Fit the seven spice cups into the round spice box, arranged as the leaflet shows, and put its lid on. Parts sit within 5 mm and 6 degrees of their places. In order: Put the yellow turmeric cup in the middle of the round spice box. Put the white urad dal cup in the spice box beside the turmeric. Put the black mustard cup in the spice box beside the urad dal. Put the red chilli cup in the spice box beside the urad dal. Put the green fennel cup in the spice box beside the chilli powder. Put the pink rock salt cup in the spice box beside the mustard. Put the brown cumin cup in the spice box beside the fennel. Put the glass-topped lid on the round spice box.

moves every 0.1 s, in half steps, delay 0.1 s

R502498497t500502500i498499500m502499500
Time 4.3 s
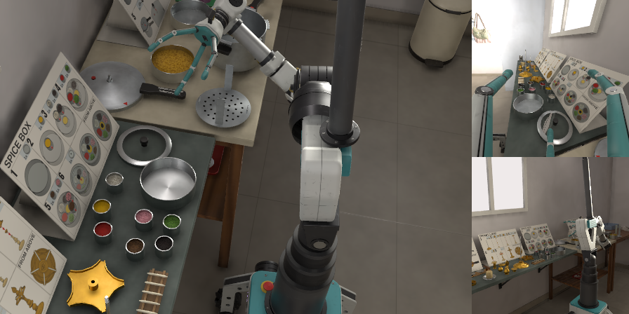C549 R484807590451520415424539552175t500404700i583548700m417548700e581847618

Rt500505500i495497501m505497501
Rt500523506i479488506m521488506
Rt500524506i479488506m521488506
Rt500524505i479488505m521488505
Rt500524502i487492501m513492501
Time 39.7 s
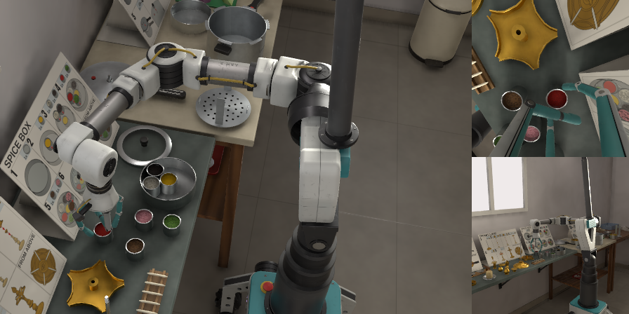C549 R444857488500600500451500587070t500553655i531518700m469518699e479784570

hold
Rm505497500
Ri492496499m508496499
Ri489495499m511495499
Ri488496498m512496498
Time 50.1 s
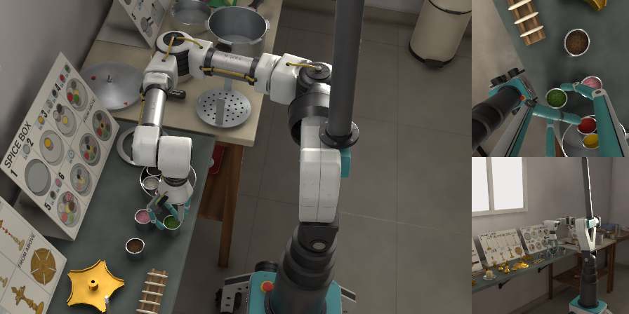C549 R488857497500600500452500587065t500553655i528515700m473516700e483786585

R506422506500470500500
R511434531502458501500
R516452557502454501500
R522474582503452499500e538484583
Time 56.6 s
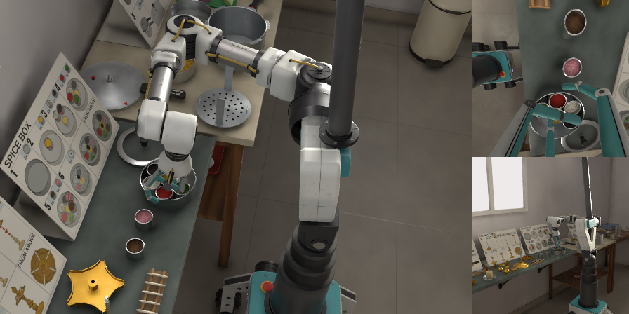C549 R482850513490599509425487565072t500553655i531518699m467519699e487781595

R448508436510538511500e467464410
R454510445511536509500e472464416
R462510455511532509500
R479506473
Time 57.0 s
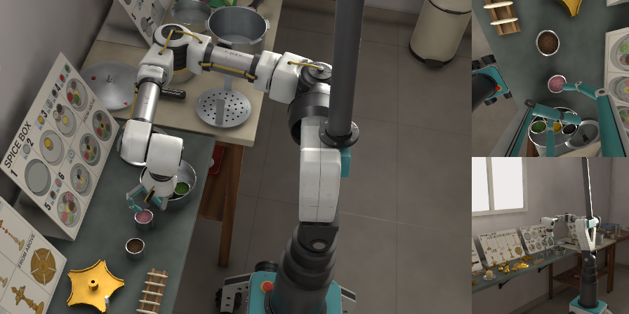C549 R472851504488598518443478579072t500553655i531518699m467519699e481777579

R490502486502510504500
hold
hold
hold
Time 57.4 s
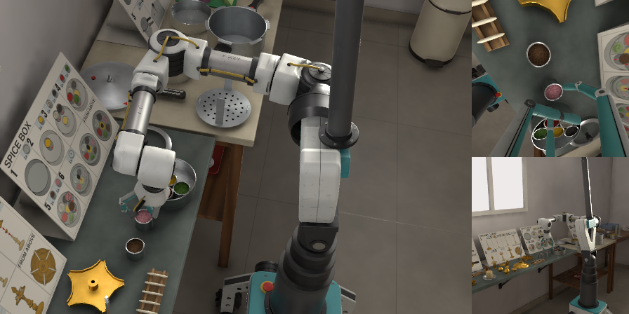C549 R469852501487597522451475583072t500553655i531518699m467519699e479776573

hold
R502514497502500501500
R500528496
R502536494
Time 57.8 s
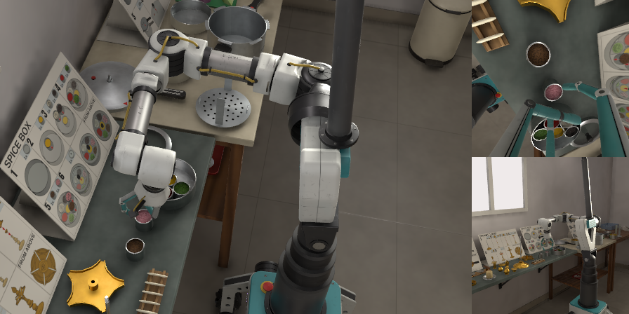C549 R469853501487597522451475583072t500553655i531518699m467519699e479776573

R499530494
R502518497
R501508498
hold
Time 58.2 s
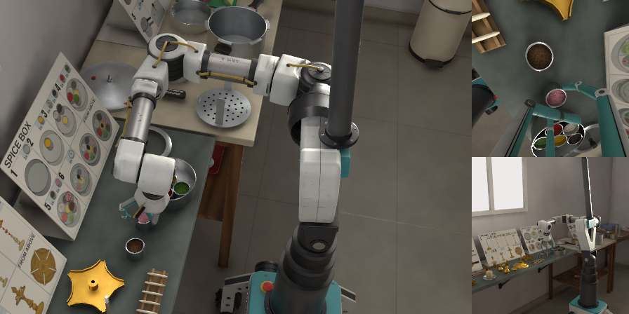C549 R469858500487597522451474583072t500553655i531518699m467519699e479779572

hold
hold
Ri494497500m508495500
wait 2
Ri493497500m507497500
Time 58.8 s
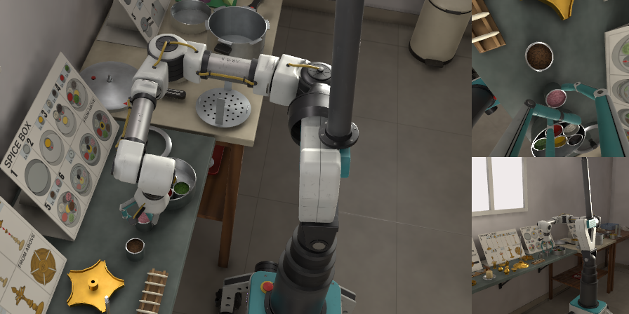C549 R469858500487597522451474583067t500553655i529516700m471516700e479779572

Ri490496499m510496499
Ri488496498m512496498
Ri486495497m514495497
Ri485496497m515497497
Ri485497497
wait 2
R502476497
R503452499500502500500
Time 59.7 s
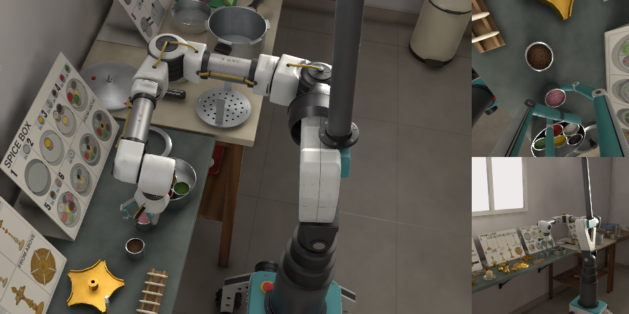C549 R469858500487597522451474583064t500553655i528514700m472515700e479779572

R502424501500514500500e504438505
R503412511500528500500e507426511
R512428538498538499500e514440537
R522456570498542499500
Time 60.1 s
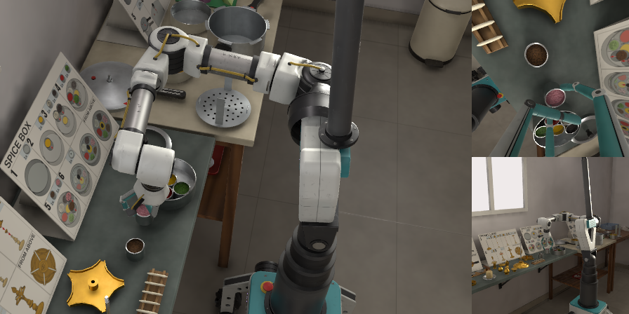C549 R469848501488597523456474586064t500553655i528514700m472514700e479771573

R530480599498544499500e533474594
R533490608500544500500e541470604
R537494611500544500500e547476605
R535498609500542500500e552494606
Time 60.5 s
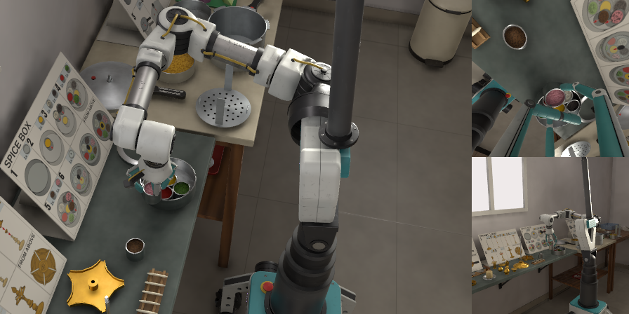C549 R473843515494597524479476595064t500553655i528514700m472514700e484765586

R537502611499542497500e558506610
R533502608498542499500
R530504595498540499500
R524506574500536500500
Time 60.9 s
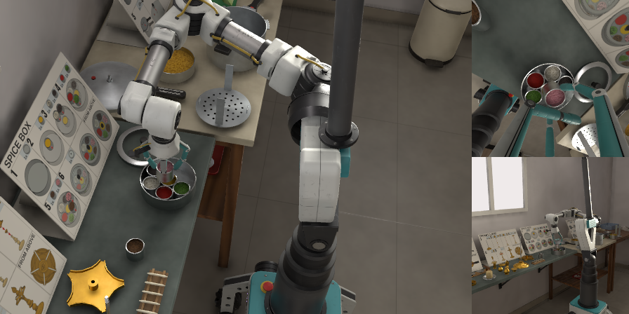C549 R480843534500597523502477597064t500553655i528514700m472514700e494764604

R515506545501524498500
hold
R503500502503504499500
hold
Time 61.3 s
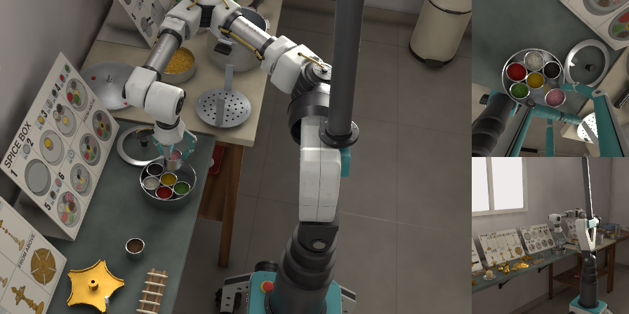C549 R483844544504597522518477596064t500553655i528514700m472514700e501766613

hold
hold
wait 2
R501502498499500502500
R502506501
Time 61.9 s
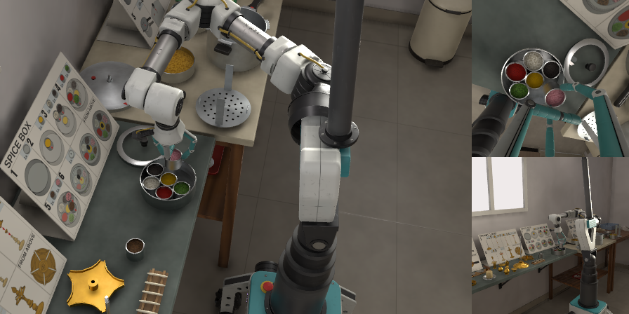C549 R483845544505597523519476595064t500553655i528514700m472514700e500766613

R502510501497500501500
R502512501
R501512498500500500500
R501512498
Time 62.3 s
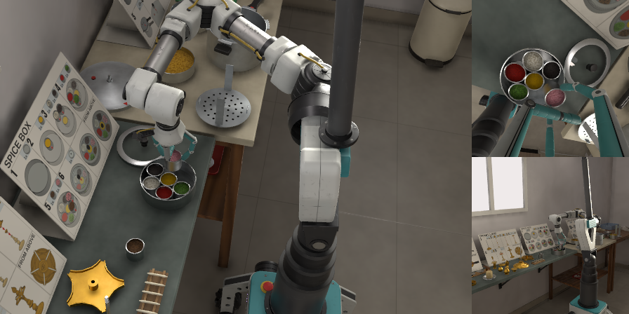C549 R483846544504597522519478596064t500553655i528514700m472514700e501767614

R500512496504500500500
R500512496
R500514496504500500500
R502514497
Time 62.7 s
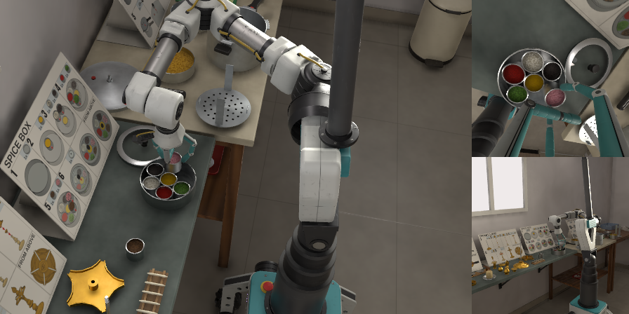C549 R483849544504597523519476595064t500553655i528514700m472514700e500768613

R501512498
R501512498
R499512497
R501512498
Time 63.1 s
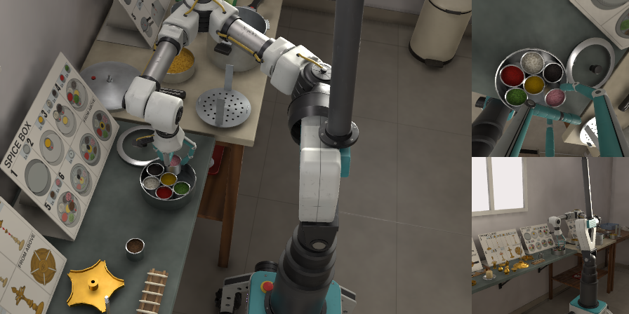C549 R483851544504597524519475595064t500553655i528514700m472514700e499769612

R501512498
R501512498
R501512498
R501512498
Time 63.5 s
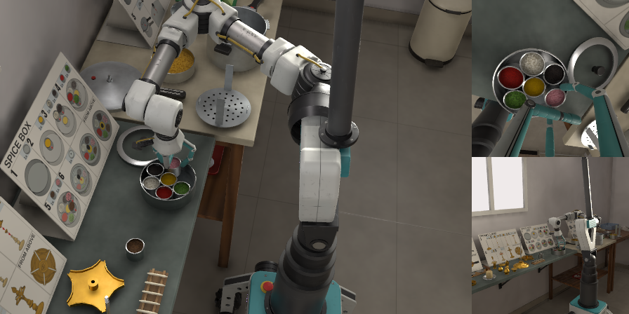C549 R482854544504597524519475595064t500553655i528514700m472514700e499771612

R501512498
R501512498
R501508498
R502504497
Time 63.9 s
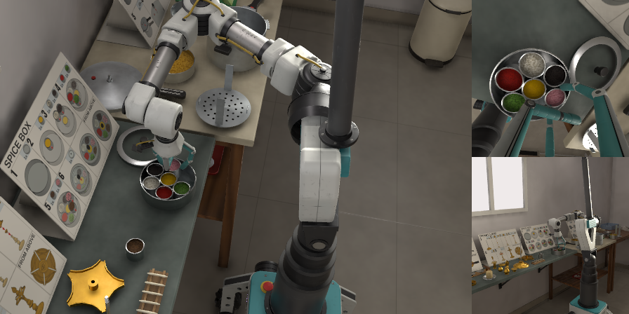C549 R482856544504597524519475595064t500553655i528514700m472514700e499772612

hold
hold
hold
Ri503502500m497502500
Ri505503500m495503500
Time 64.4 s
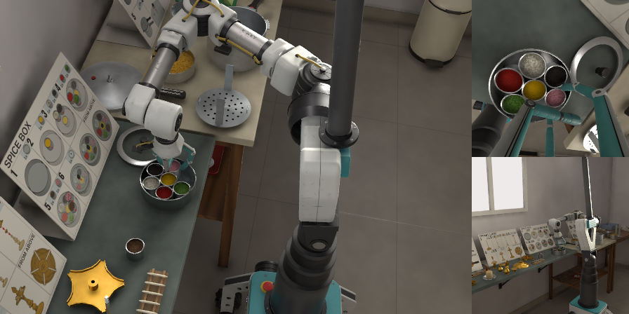C549 R482857544504597524519475595064t500553655i528514700m472515700e498772612

Ri506504500m494504500
Ri503502500m496502500
Ri499500500m501500500
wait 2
Ri499500499m501500499
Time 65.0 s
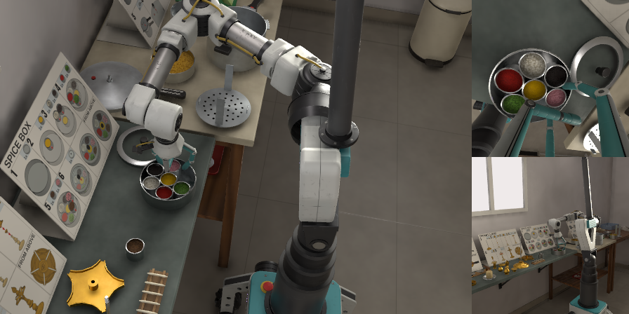C549 R482857544504597524519475595071t500553655i532517700m468517700e498772612

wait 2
R501480498i500501500
R500464496500502500500e505478503
R494450475497508501500
R486450451496514500500
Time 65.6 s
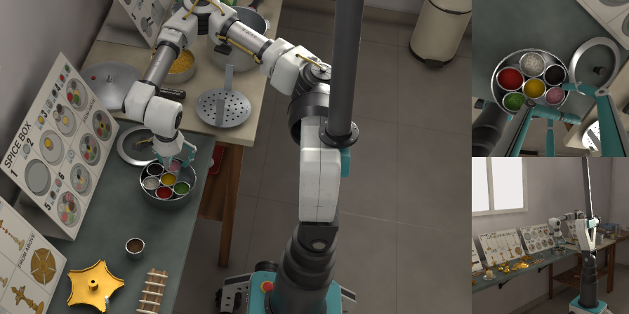C549 R482854544504597524519475595070t500553655i531518699m469517699e499771612

R477460424494518501500
R471470404494520501500
R468478393493522503500
R468482390493522503500
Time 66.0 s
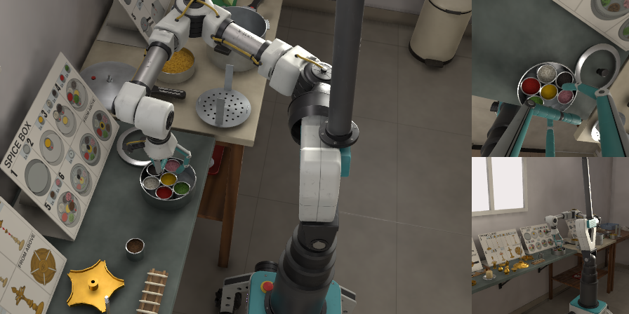C549 R478848532506598521529479593070t500553655i531518699m469517699e493768604

R470488394493522503500
R471492396493522503500e464500425
R471498396492522502500e469500426
R470504394492522505500e471506423
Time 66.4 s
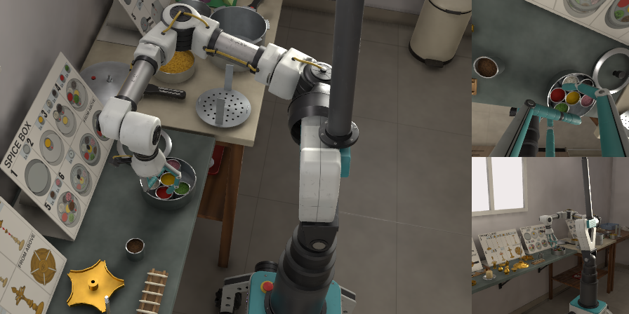C549 R473846514507598516541482589070t500553655i531518699m469517699e486768590

R469510391492520505500e471514418
R470514389492520505500e474520417
R468516390492522505500e478518415
R470516394492522505500
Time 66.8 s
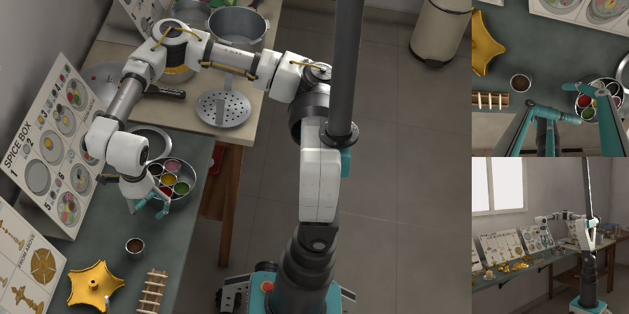C549 R467848495507599511552486584070t500553655i531518699m469517699e480769575

R474516406494520506500
R480516423494518506500
R488510452
hold
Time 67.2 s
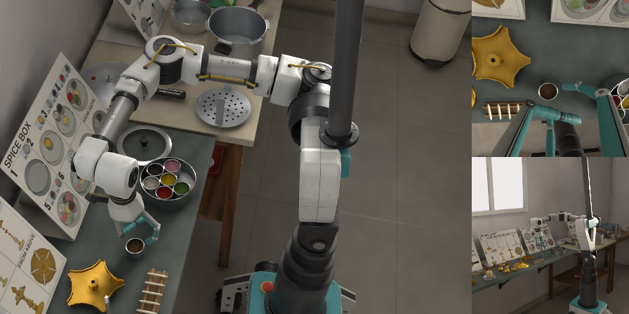C549 R462851480506600508562490578070t500553655i531518699m469517699e478772562

hold
R501498498
hold
hold
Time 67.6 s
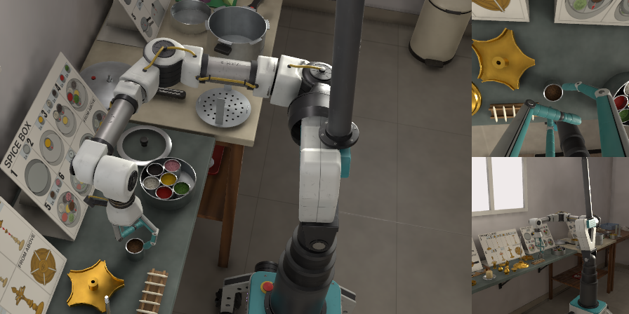C549 R462851478506600507563491577070t500553655i531518699m469517699e477772560

R499514494
R498528492
R498536492
R500530496
R501518498
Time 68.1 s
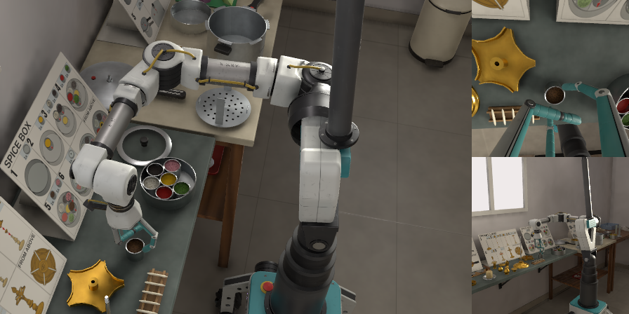C549 R461855478506600507563491577070t500553655i531518699m469517699e477774559

hold
hold
hold
hold
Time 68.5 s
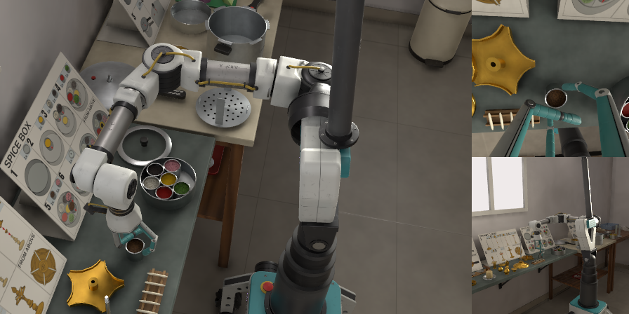C549 R461857478506600507563491577070t500553655i531518699m469517699e477776559

Ri494497500m506497500
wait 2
Ri493496500m507497500
Ri490495499m510496499
Ri489495499m511497499
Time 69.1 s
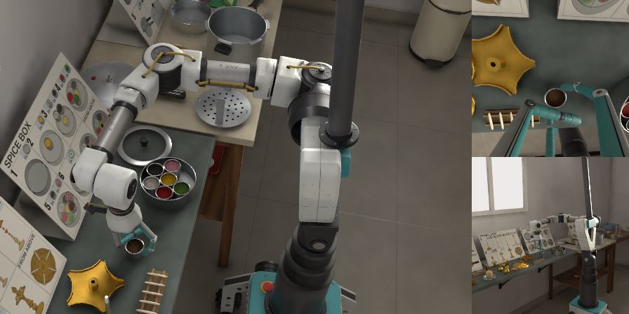C549 R461857478506600507563491577065t500553655i528515700m472515700e477776559

Ri487496497m514497498
Ri486498497m515498497
Ri485500497m516500497
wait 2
R501476498
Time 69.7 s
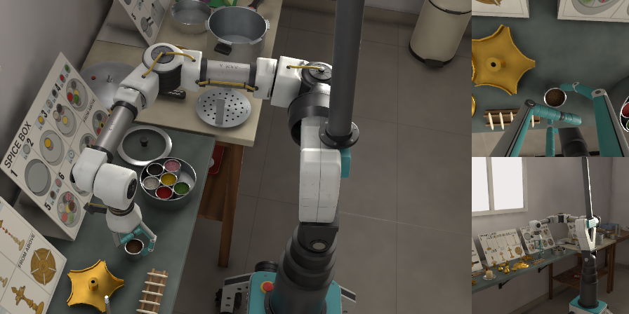C549 R461857478506600507563491577064t500553655i528514700m473515700e477776559

R503450499500502500500
R504420505500508500500
R509406515500516500500
R521422542500520500500
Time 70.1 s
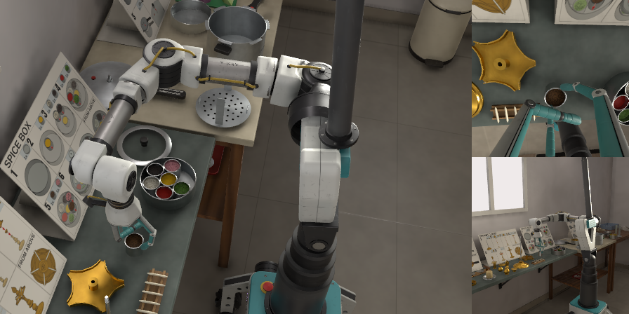C549 R461849478506600506565491576065t500553655i528515700m473516700e477772560

R533444568500522500500
R543470593500522500500
R548478604500522500500
R552486608500522500500
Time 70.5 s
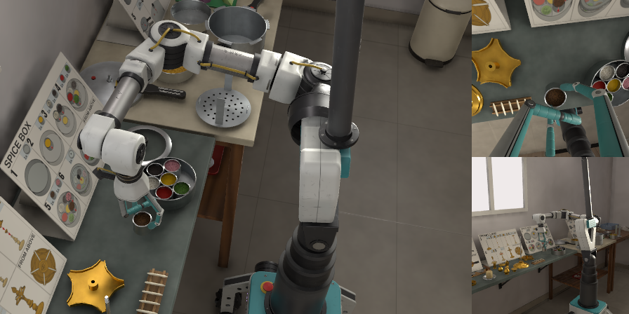C549 R466840490506600505574492567065t500553655i528515700m473516700e479767571

R554490610500522500500
R552498606500522500500e546498611
R550502600500522500500e550500605
R550506600501522498500e555504603
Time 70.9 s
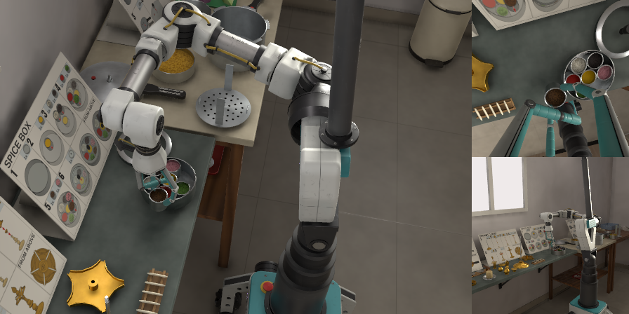C549 R475839508505600503582494557065t500553655i528515700m473516700e486766591

R551510603501524498500e565510607
R552514608501524498500
R552516606500522500500
R546516595502520501500
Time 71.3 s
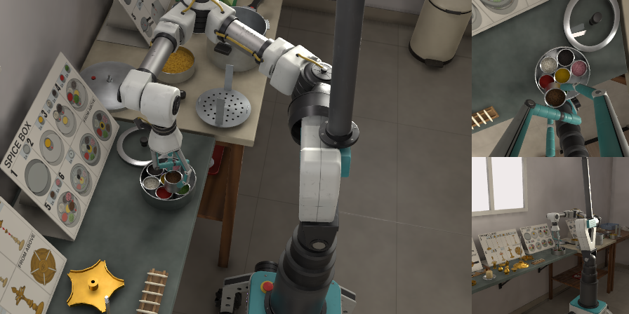C549 R483841526506600502589494545065t500553655i528515700m473516700e497767608

R539514577502518501500
R527508548
R515502521501506498500
hold
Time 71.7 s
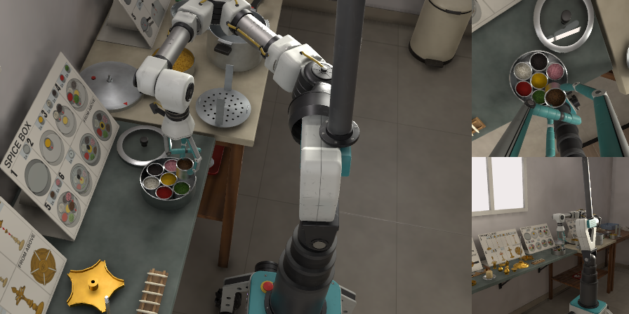C549 R489844538505600502593495537065t500553655i528515700m473516700e508770622

R501498498
hold
hold
R502500497
R502504497501500503500
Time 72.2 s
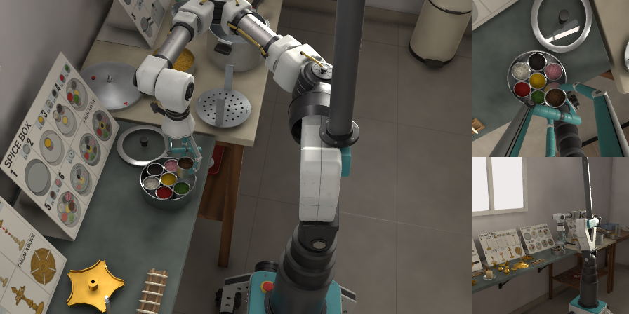C549 R490844539506600502593494536065t500553655i528515700m473516700e509770622

R502510497
R504512498
R503512499
R501512498500500500500
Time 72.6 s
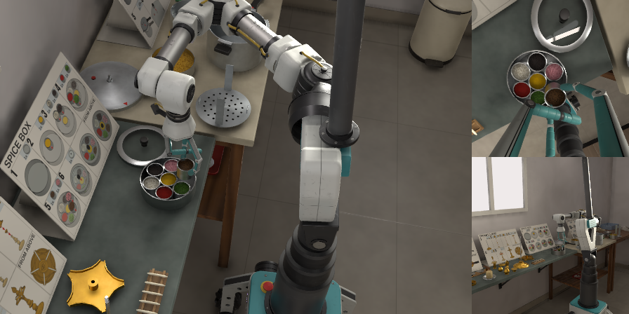C549 R490845539505600502593495536065t500553655i528515700m473516700e509770622

R501512498
R499512497499500497500
R499512497500500496500
R499512497
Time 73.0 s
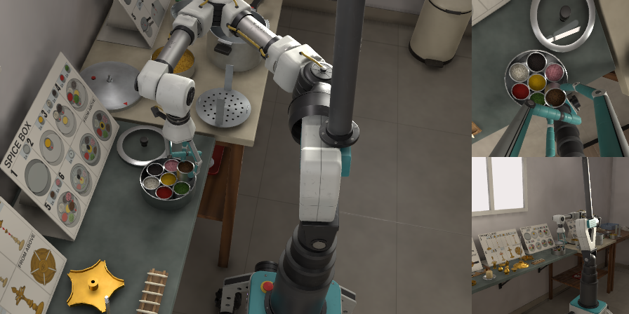C549 R490848539505600502593494536065t500553655i528515700m473516700e509772622

R501512498
R501512498
R501512498
R499512497
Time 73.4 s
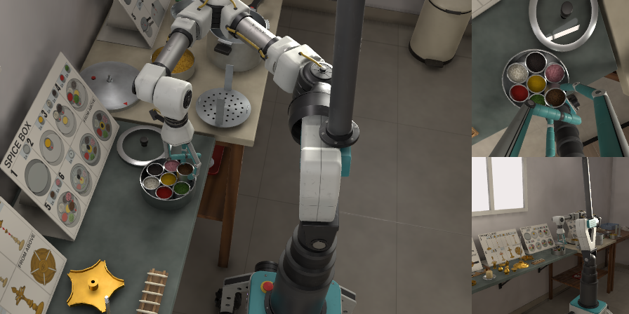C549 R490850539507600502593493536065t500553655i528515700m473516700e508773622

R500512496
R502512497
R502514497e502502501
R504514498
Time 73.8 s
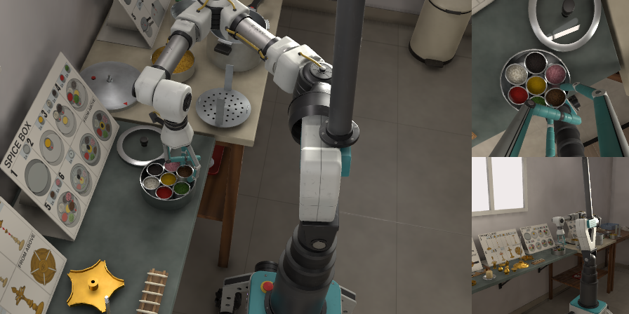C549 R489853538507600502593493536065t500553655i528515700m473516700e508774622

R501512498
R501512498
R501510498
hold
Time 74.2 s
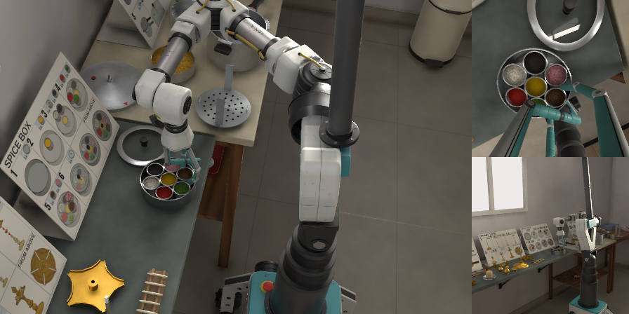C549 R489855538507600502593493536065t500553655i528515700m473516700e508775622

R502502497
hold
hold
Ri503502500m497502500
Ri504503500m495503500
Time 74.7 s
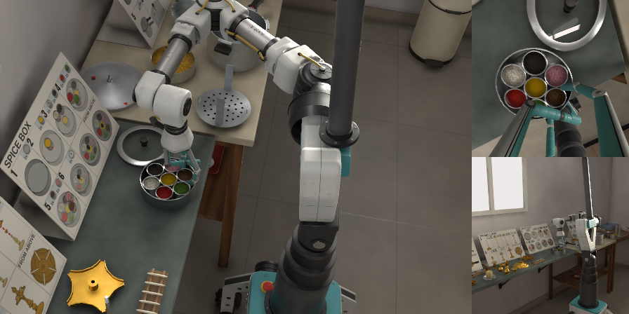C549 R489856538507600502593493536065t500553655i528515700m473516700e508775622

Ri505503500m494503500
Rm497502500
Ri499500500m500499500
Ri498499500m502499500
Rm503498500
Rm501499500
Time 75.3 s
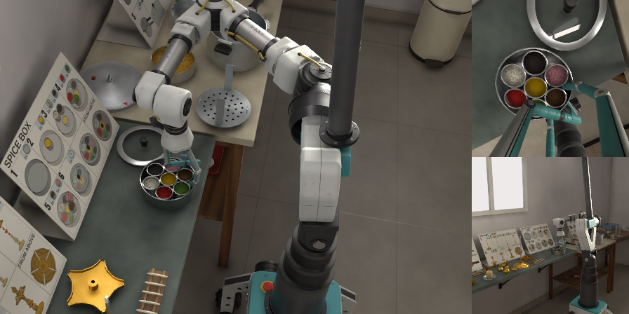C549 R489856538507600502593493536069t500553655i531517700m470517700e508775622

Rm499500499
Ri500500499
hold
Rm499501500
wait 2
R501482498
R501464498501502503500
R501448503498512511500
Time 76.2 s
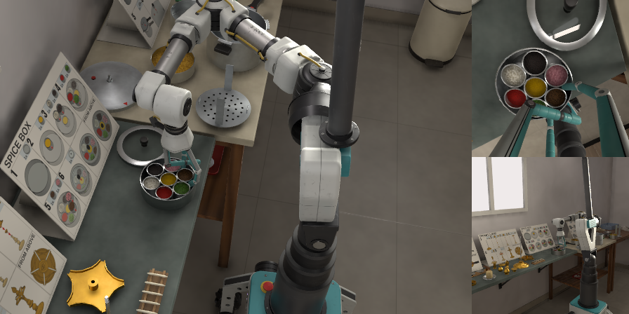C549 R489856538507600502593493536070t500553655i531517699m469518700e508775622

R500444512494522520500
R490454527492530528500
R479470541492534531500
R467484548493536533500
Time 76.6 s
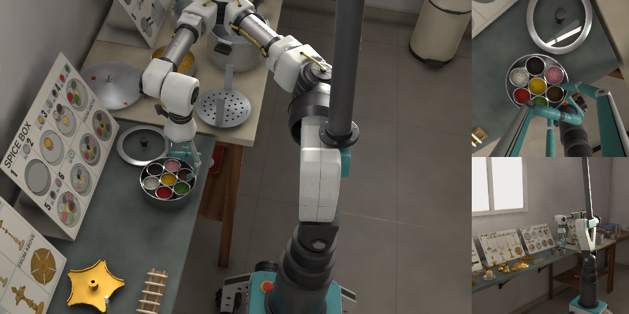C549 R488848540498600499596502527070t500553655i531517699m469518700e513771626

R464492550496536533500
R464496550498536534500
R465498549500536533500
R465498549500536533500
